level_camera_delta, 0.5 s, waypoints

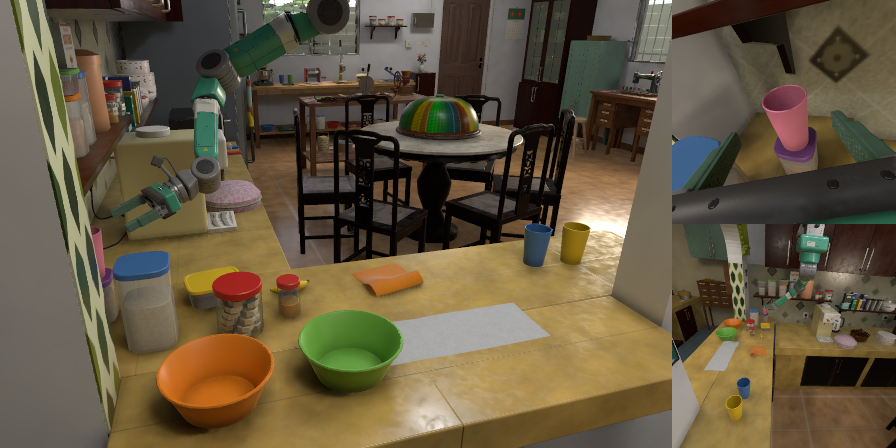R -496 405 1064, -75 31 -59, -62 0 78, 104. Base. Camera 1467, 0 37 93, 100 0 0

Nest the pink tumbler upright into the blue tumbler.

R426514447500500500488
